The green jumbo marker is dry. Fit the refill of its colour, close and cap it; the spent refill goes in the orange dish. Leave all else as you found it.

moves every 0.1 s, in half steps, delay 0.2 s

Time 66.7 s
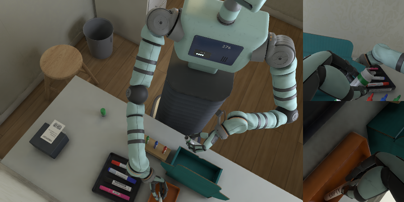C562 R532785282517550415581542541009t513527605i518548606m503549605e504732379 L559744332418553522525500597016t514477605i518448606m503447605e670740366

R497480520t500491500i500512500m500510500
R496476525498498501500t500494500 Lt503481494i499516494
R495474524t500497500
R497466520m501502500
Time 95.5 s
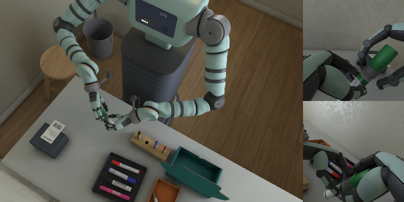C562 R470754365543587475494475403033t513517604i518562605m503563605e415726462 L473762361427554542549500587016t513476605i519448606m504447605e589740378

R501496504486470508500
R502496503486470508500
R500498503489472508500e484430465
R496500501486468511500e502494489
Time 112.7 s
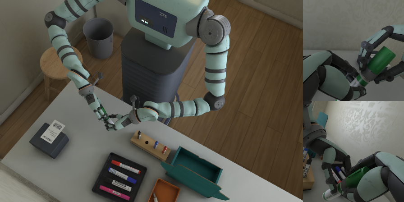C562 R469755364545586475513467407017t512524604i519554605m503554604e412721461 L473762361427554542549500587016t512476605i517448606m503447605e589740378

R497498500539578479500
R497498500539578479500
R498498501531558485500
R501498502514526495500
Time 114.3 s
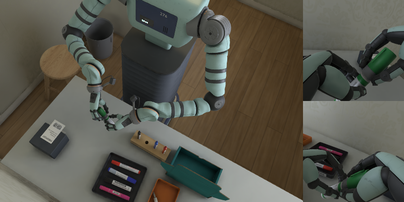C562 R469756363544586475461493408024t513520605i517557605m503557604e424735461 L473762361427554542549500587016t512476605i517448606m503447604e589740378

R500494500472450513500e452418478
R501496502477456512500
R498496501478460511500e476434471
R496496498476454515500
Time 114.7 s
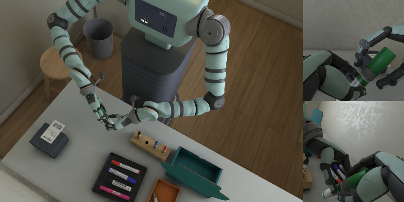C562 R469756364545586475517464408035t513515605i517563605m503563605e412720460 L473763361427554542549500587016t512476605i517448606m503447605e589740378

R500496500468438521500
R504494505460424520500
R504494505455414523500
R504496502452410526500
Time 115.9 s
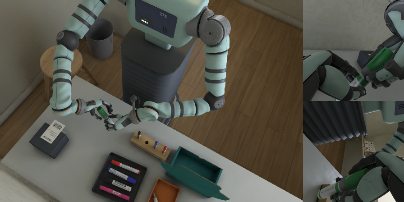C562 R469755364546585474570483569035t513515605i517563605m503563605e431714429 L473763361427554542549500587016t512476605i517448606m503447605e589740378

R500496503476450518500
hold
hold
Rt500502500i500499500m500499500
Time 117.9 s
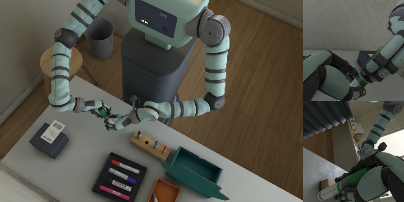C562 R469756364543586475589463527018t512525604i518555605m503555605e425718438 L473762361427554542549500587016t511476605i517448606m503446605e589740378

R501498502538578474500t502513496i500490497m500496499e469512563
R502496499538578474500t503515496i500489497
R502498499536574478500t502516495
R502498499533570481500 Lt504482494i500516494m500503499
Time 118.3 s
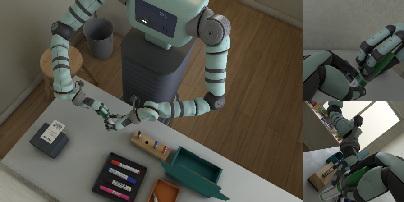C562 R469756364543586474577450460018t513525604i518555605m504555605e418723453 L473762361427554542549500587016t511476605i517448606m503446605e589740378

R500498500529560481500m501496499
R504496502523546483500e484472499
R506496501519538486500
R502496499518540487500
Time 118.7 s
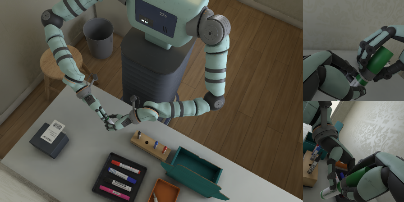C562 R469756363543587474537457417017t513525604i519555605m503555605e409711456 L473763361427554542549500587016t512476605i517448606m502446605e589740378

R500496500524550485500
R500498500533566481500t504515495
R497500500539578479500
R497500500541582477500
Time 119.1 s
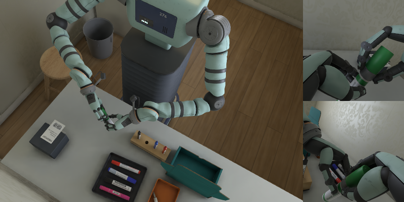C562 R469756364544586475504470405017t512525604i519555605m504555605e413723462 L473762361427554542549500587016t512476605i517448606m502446605e589740378

R499498498541582477500
R500500500541582477500
R501500502531562482500
R501498502517530493500 Lt501482494
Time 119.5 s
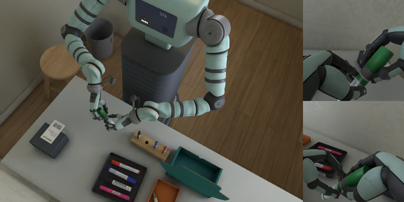C562 R469756363544586474446503416017t513525604i519555605m504555605e427737458 L473762361427554542549500587016t513476605i517448606m502447605e589740378

hold
Rt502512497i498491497m500497499
Rt502510498i499493498m500498499
R500498503498496501500t501505499i499496499m500499500
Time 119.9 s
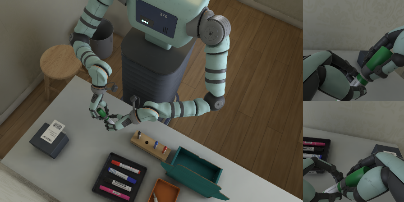C562 R469756363544586474425519436017t513525604i519555605m504555605e435740453 L473762361427554542549500587016t513476605i517448606m502447605e589740378

R501498502497492502500t500501500i501500500m501500500
R501498502497492502500t500500499i501501500m500501500
Rt500499499i501502500m500502500
R501498502488478507500t500499499i500503500m500503500
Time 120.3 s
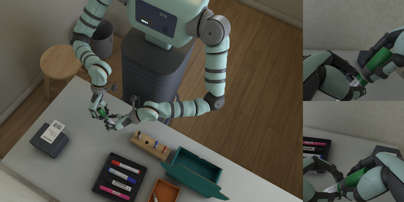C562 R469756363544586474427517434019t513523605i518555605m504555605e434740453 L473763361427554542549500587016t512476605i517448606m502447605e589740378

R501498502469440518500t500498500i500503500m500504500
R500496503456414525500t500493500i500506500m500507500
R500496503453406527500t499492500i499505500
R500496503455412526500t499495500
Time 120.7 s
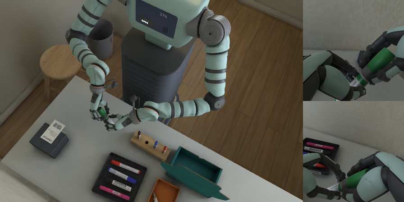C562 R469756363543586474443504418024t513521604i519558605m504557605e428738457 L473762361427554542549500587016t512476604i517448606m502446605e589740378

R501496502463426520500
R504496502467436517500e443396470
R502496503471444514500e452384456
R493494500477458512500e477430469
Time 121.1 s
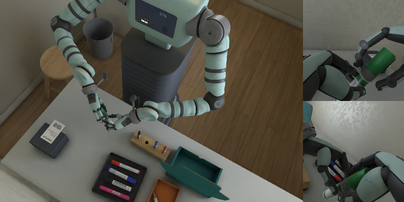C562 R470756364543587475506469405036t513515604i518563605m504563605e414724461 L473762361427554542549500587016t512476604i517448606m502446605e589740378

R490494497481468511500
R501494502483466510500
R504496505483464510500
R502496503483466510500
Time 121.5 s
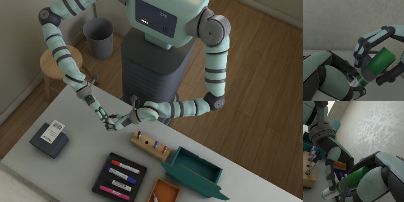C562 R469756363543586474540456420036t513515604i518563605m504563605e409711456 L473763361427554542549500587016t512476604i517448606m502446605e589740378

R503496500475452513500
R503498500462426523500
R501498502453410527500e539500431
R502498503451406528500
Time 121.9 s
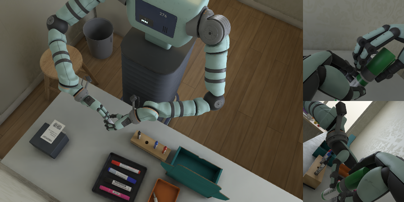C562 R469756364543586474562451439036t513515604i518563605m504563605e415721455 L473762361427554542549500587016t512476604i517448606m502446605e589740378

R502498503453406530500
R502496503454406532500
R501496502466430525500
R500496503487468512500
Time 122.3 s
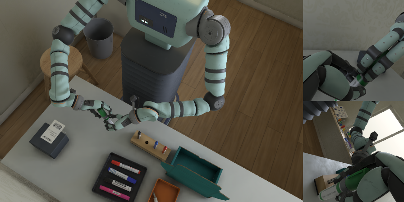C562 R469756364545585473589456509036t513515604i518563605m504563605e423719440 L473763361427554542549500587016t512476604i517448606m502446605e589740378

hold
R500498503500500503500
hold
Rt500501500
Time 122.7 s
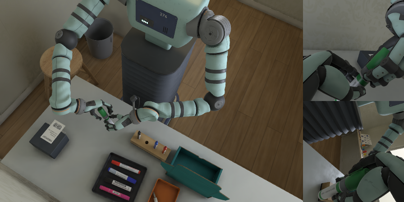C562 R469756364544586474581474552036t513515604i518563605m504563605e428715432 L473762361427554542549500587016t512476604i517448606m502446605e589740378

Rt500505500i500495500m500496500
R501496502501502504500
Rt500504500i500495500m500496500
Rt500504500i500495500m500496500
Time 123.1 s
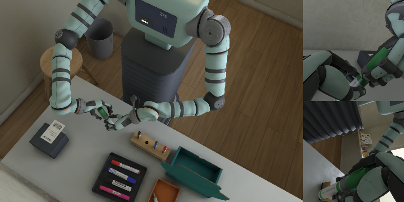C562 R469756363543586474582475552032t513517604i518561605m504562605e428715432 L473763361427554542549500587016t512476604i517448606m502446605e589740378

Ri500495500m500496500
Rt500503500i500495500m500496500
Rt500504500i500499500m500496500
Rt500499500m500496500 Lt504483495m501504499
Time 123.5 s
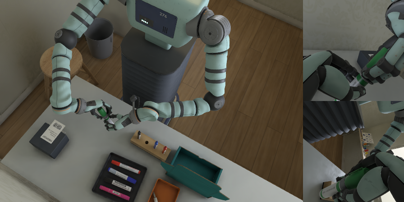C562 R469756363542587474582476551023t513521604i518556606m504557605e428714432 L473762361427554542549500587016t512476604i517448606m502446605e589740378

Rm500496500
Rm500496500
Rt500501500i500498500m500501500
Rt501508499i500494499m500499500
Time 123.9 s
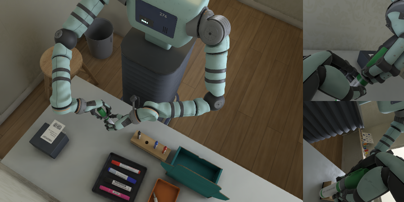C562 R469756363542587474582476551021t513520604i518556606m504553605e427714432 L473763361427554542549500587016t512476605i517448606m503446605e589740378

Rt501512498i500493498m500498499
Rt501509498i500494498m500498499
Rt501510498i499493498m500498499
Rt501512497i499492498m500497499 Lt503471488i499523489m500507496
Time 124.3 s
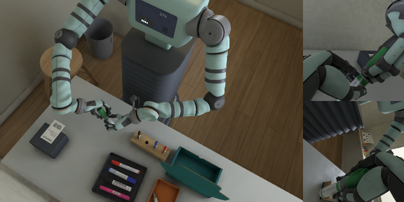C562 R469756363542587474582476551019t513522604i518554606m504552605e427714432 L473763361427554542549500587016t513476605i517448606m503447605e589740378

Ri499492497 Lt505463482i499528485m500511495
Rt501512497i500490497m500496499 Lt505463481i498528484
Lt506462481i498528485
Lt506462480
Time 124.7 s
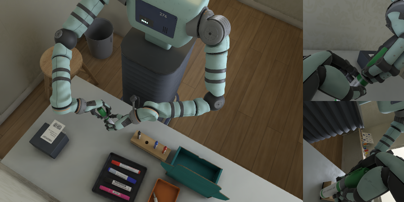C562 R469756363542587474582476551018t513523604i517554605m504552605e427714432 L473762361427554542549500587015t512476605i518449606m503448604e589740378

hold
hold
R502496503509518496500
R502496503517536490500
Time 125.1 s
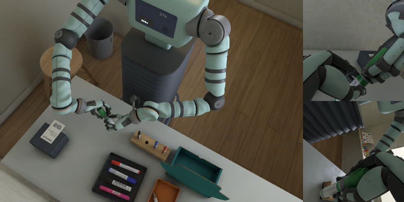C562 R469756363542587474582475551018t513523604i518554605m504552605e427714432 L473763361427554542549500587015t512476605i518449606m502448604e589740378

R500498503519542486500e479514533
R500498503519544486500t502514496i499490497m500496498
R500496503520544487500t502516495i499489496m500495498
R501496502520542487500t503518495i499488496
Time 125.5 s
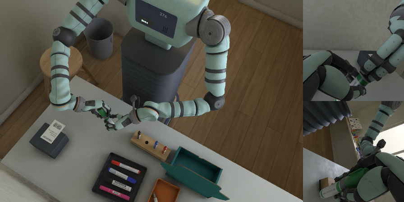C562 R469756363542587474590464525017t512523604i518554605m503552605e424717437 L473762361427554542549500587015t512476605i518449606m502448604e589740378

R501498502519542486500t503516495
R501498502519544486500t503514496i499490497m500496498
R501496502520544487500t503516495i499489496
R501496502519540489500t504517495i498487496m501495498
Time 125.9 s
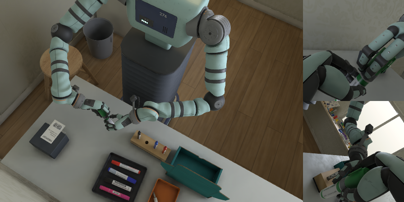C562 R469756363542587474588454488017t511523604i519554605m503551605e420720445 L473762361427554542549500587015t512476605i518449606m502448604e589740378

R501496502511524492500t503512497i499491497m501497499
hold
Rt504512497i499491497
hold
